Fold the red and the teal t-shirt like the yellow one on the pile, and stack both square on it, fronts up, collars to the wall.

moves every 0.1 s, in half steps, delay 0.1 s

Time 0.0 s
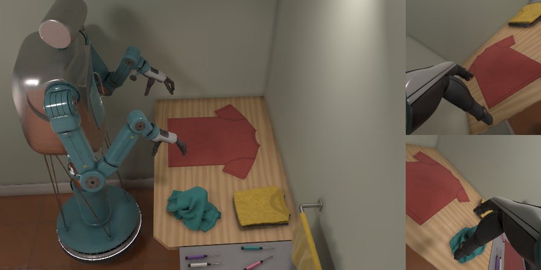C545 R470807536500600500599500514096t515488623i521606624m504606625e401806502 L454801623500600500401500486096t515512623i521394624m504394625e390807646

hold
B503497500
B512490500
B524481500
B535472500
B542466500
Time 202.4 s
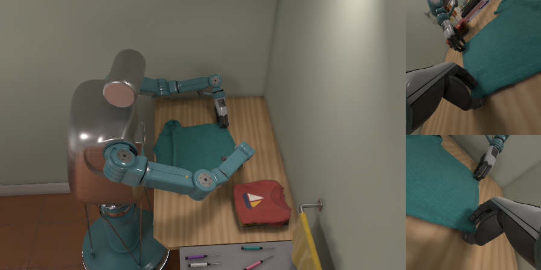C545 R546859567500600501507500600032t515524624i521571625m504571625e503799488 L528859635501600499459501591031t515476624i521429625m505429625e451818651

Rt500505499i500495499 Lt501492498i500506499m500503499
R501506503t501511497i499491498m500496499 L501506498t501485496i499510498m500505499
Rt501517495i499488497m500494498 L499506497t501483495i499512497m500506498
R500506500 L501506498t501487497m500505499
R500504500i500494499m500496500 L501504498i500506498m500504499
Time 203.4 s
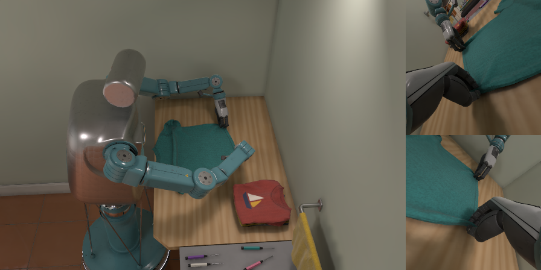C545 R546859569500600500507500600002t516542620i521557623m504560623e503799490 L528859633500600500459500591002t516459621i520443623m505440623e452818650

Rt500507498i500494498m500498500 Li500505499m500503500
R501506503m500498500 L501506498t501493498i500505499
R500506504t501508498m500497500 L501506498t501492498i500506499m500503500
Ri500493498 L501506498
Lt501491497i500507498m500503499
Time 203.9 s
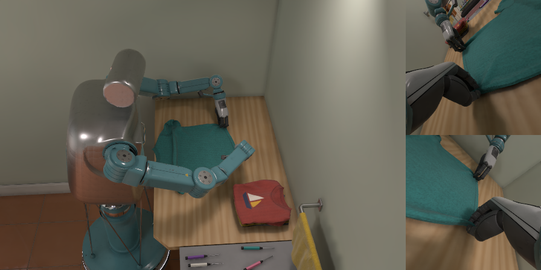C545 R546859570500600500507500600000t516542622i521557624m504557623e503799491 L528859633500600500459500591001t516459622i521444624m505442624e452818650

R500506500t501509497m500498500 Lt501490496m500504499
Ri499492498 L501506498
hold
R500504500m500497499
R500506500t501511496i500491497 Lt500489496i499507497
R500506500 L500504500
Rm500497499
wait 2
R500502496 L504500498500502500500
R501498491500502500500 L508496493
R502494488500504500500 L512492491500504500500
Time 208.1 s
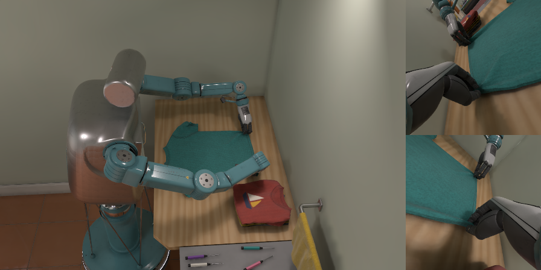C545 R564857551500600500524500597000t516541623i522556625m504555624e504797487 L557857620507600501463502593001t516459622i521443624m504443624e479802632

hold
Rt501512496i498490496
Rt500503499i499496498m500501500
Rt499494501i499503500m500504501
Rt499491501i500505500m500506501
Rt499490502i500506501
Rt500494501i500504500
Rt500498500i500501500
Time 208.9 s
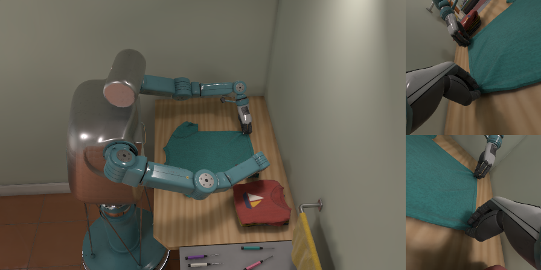C545 R564857551500600500524500597014t515533624i521561625m504561625e504797487 L557857620507600501463501593001t516459622i521443624m504443624e479802632

hold
Rt500497500i500504500m500504500
Rt500496500
Ri500503500
hold
Rt500496500i500504500m500504500
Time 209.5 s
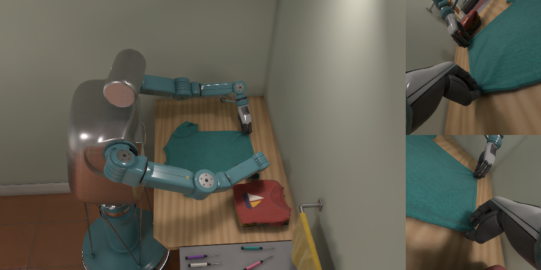C545 R564857551500600500524500597022t515528624i521565625m504565625e504797487 L557857620507600501463501593001t516459622i521443624m504443624e479802632

hold
hold
hold
R501494498t500497500i500502500m500502500
R501482494
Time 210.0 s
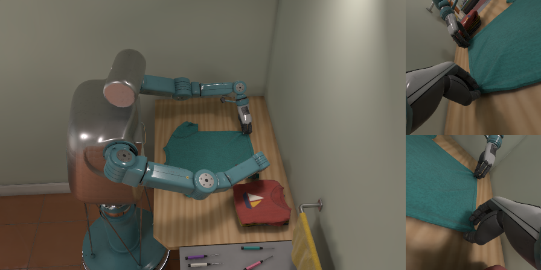C545 R564857551500600500524500597030t515525624i521569625m504569625e504797486 L557857620507600501463501593001t516459622i521443624m504443624e479802632

R500472493t500496500i500503500m500503500
R497470494
R496470495t501497500i500503500m500504500
R495474497e505484480
R491478499i500502500m500502500
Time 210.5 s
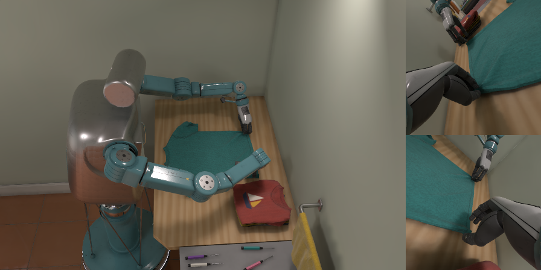C545 R563850550500600500524500597038t515520624i521573625m504574625e505793481 L557857620507600501463502593001t516459622i521443624m504443624e479802632

R487482502500496500500t500499500
R479484509500494500500
R469486517500494500500
R457488526500494500500
R449488533500492500500
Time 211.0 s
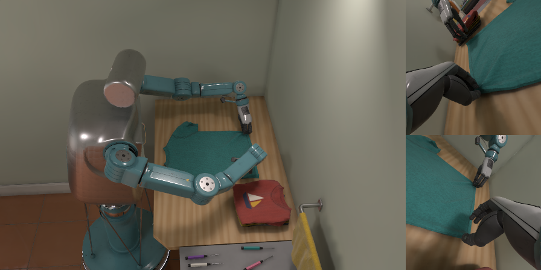C545 R557845553501600500520500598040t515520624i521574625m504575625e505792478 L557857620507600501463501593001t516459622i521443624m504443624e479802632

R440490540502492501500
R432490546501492503500
R426490552499492502500
R423490557500492500500e502494513
R423494557500492500500
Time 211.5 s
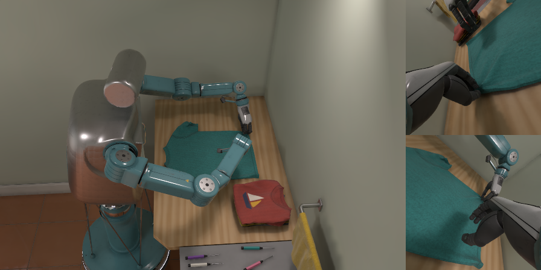C545 R539843566500600500513500599040t515520624i521574625m504575625e505792478 L557857620507600501463501593001t516459622i521443624m504443624e479802632

R423494557500492500500
R428498558502492501500
R436500556502492501500
R440500553500494500500
R441500554500494500500
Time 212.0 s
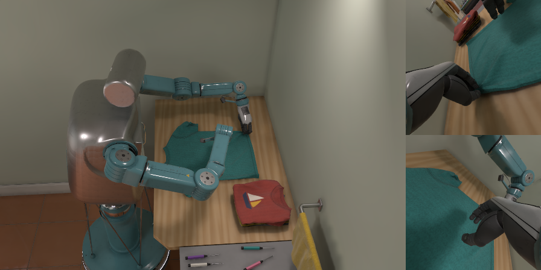C545 R521842580500600500507500600040t515520624i521574625m504575625e505793486 L557857620507600501463501593001t516459622i521443624m504443624e479802632

R441504554500494500500
R443506555500494500500
R442506557500494500500e495500550
R445506556500494500500
R450506555500494500500i500499500m500499500
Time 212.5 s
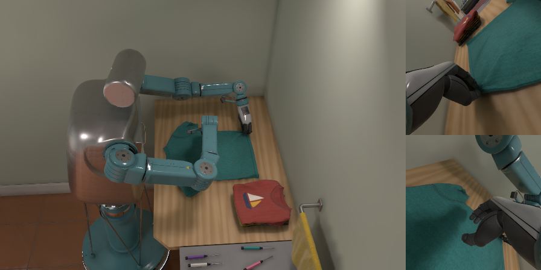C545 R506843595501600500501500600040t515520624i521574625m504575625e504794499 L557857620507600501463501593001t516459622i521443624m504443624e479802632

R453506554
R457506551502496501500
R462506550500494500500
R469508547500494500500t500501500
R473506542
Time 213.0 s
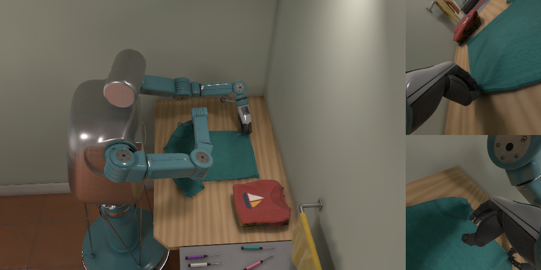C545 R495845608500600499496501600039t515520624i521573625m504574625e499795512 L557857620507600501463501593001t516459622i521443624m504443624e479802632

R478506538502498501500
R482506536
R486506533
R488504530
R490504526
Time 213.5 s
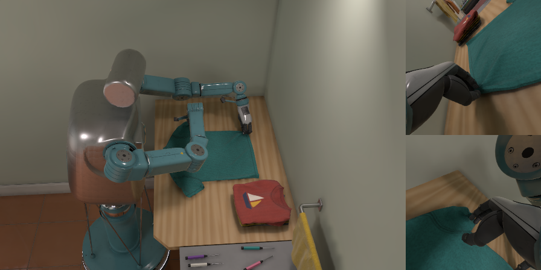C545 R490847617500600500496500600038t515520624i521573625m504574625e495796521 L557857620507600501463501593001t516459622i521443624m504443624e479802632

R491506525
R495504518
R498502508
hold
hold
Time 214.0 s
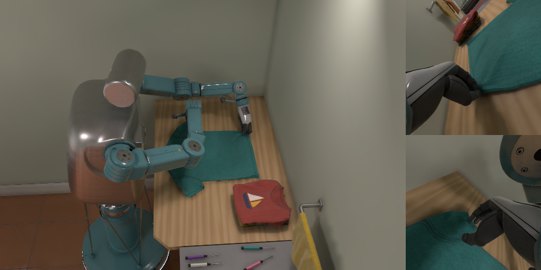C545 R489847621500600500496500600038t515520624i521573625m504574625e492796525 L557857620507600501463501593001t516459622i521443624m504443624e479802632

L501500498
L501500494 B500502500
L502500488 B500505500
L503502483 B500509500
L503500479 B500511500
L504500477 B500512500
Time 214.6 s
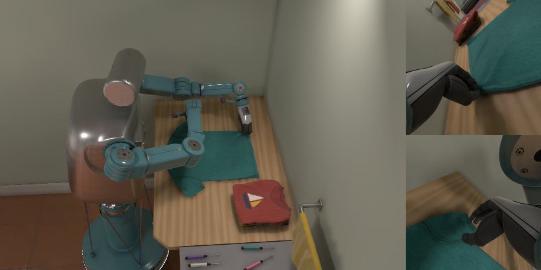C545 R489847623500600500496500600038t515520624i521573625m504574625e492796528 L557857620507600501463501593001t516459622i521443624m504443624e479803634

L504500477 B500512500
L503500479 B500510500
L502500485 B500507500
B500504500
hold
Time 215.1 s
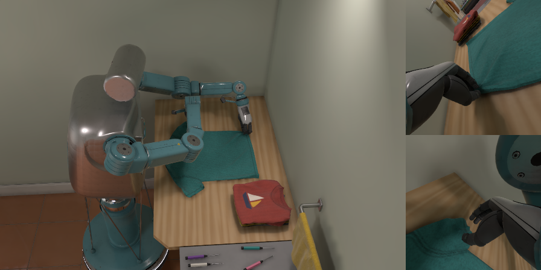C545 R488847629500600500496500600038t515520624i521573625m504574625e491796533 L557857620507600501463501593001t516459622i521443624m504443624e478804637

hold
R497504505 L500500500
R493508512
R489510515
R489512515
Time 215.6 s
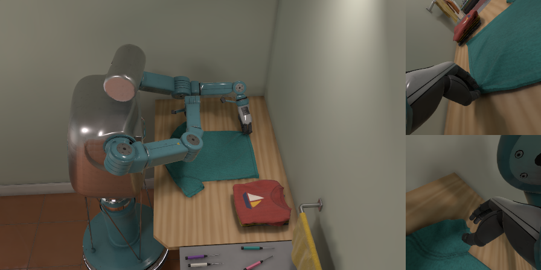C545 R487848630500600500496500600038t515520624i521573625m504574625e490797535 L557857620507600501463501593001t516459622i521443624m504443624e478804637

R490516513
R494518510
R494520506
R496520502
R499518502
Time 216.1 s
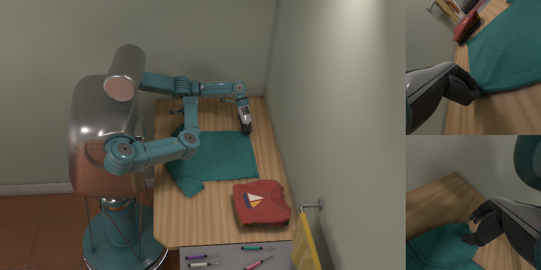C545 R485853633500600500496500600038t515520624i521573625m504574625e487799537 L557857620507600501463501593001t516459622i521443624m504443624e478804637

R500516500
R500510500
R500504500
hold
hold
hold
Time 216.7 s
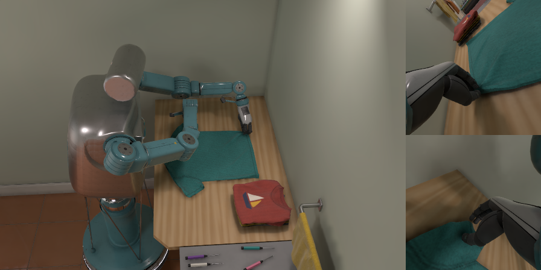C545 R485856633500600500496500600038t515520624i521573625m504574625e486800538 L557857620507600501463501593001t516459622i521443624m504443624e478804637

R500502500
R500504500
R500504500
R500502500
R500502500
R500504500
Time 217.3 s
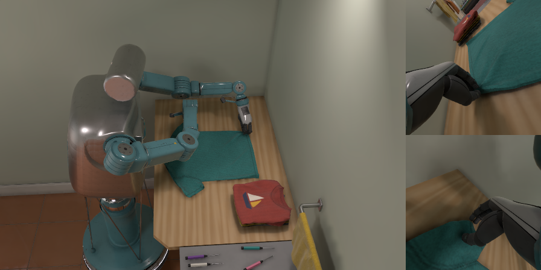C545 R485856633500600500496500600038t515520624i521573625m504574625e486800538 L557857620507600501463501593001t516459622i521443624m504443624e478804637

hold
R500502500
R500502500
R500504500
R500504500
hold
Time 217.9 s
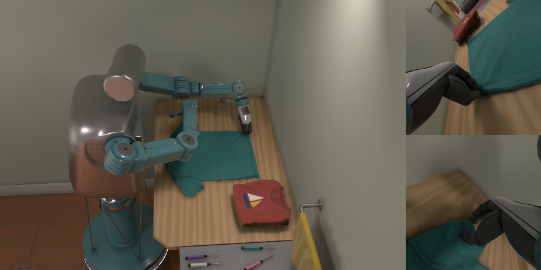C545 R485857633500600500496500600038t515520624i521573625m504574625e485800538 L557857620507600501463501593001t516459622i521443624m504443624e478804637

hold
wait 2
R500502500t500502500i500499500m500499500
R501504498t500509499i500494499m500497499
R500506496t501516497i500490498m500494498
R500506496t501518496i500489498m500493498
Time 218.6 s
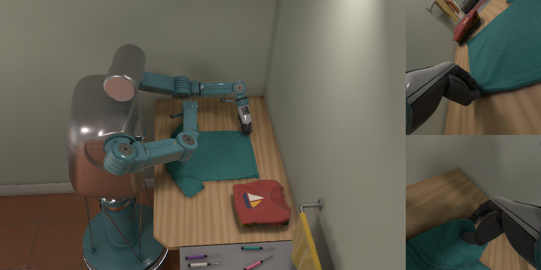C545 R485858633500600500496500600027t516528623i521568624m504571625e485801537 L557857620507600501463501593001t516459622i521443624m504443624e478804637

R500506496t501514496i500491498m500494499
R500504496t501509498i500493499m500495500
R500504496i500495499m500495500
R500506496t500504500i500496500m500496500
R499506495t500504499i499496499m500495499
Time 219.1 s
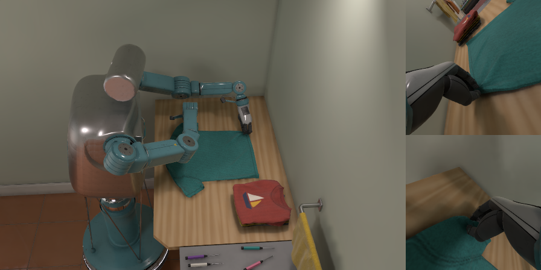C545 R485859632500600500496500600003t517542620i521558623m504562624e486802536 L557857620507600501463501593001t516459622i521443624m504443624e478804637

R500506493t500505499i499496500
Rt500505499i500495499m500496500
R501506494498500499500i500494499m500497500
R502506492t501506498i500493498m500497500
R502506492t501507497m500497499
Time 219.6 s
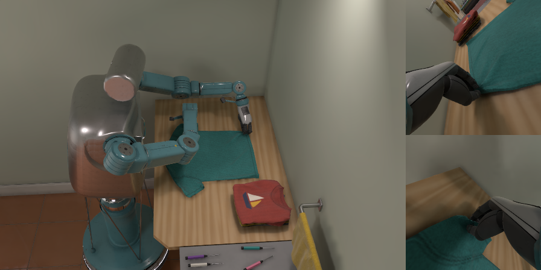C545 R485859631500600501495499600000t516543621i521557623m504558624e487802535 L557857620507600501463501593001t516459622i521443624m504443624e478804637

R502506492i500493498m500497499
R502506492
Ri500492498
hold
Rt500508498m500497500
hold
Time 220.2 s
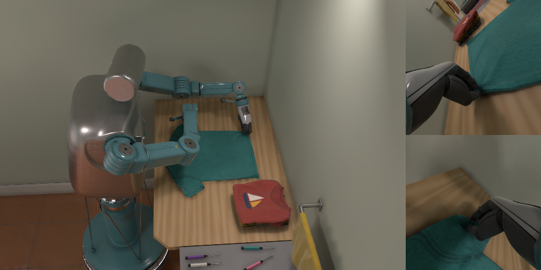C545 R485859630500600501495499600000t516543622i522557624m504556624e487802534 L557857620507600501463501593001t516459622i521443624m504443624e478804637

R502506497t500509497i499492497
Rt501510497i499491497m500497499
Rm500496499
hold
Rt501510496i499490497
Rt501511496
Rm500497499
Ri499489496
Rt501512495
Rm501497498
R502504497
R503492490501498498500 L500494496503500499500
R504476484504498500500m500497499 L501486491505500499500
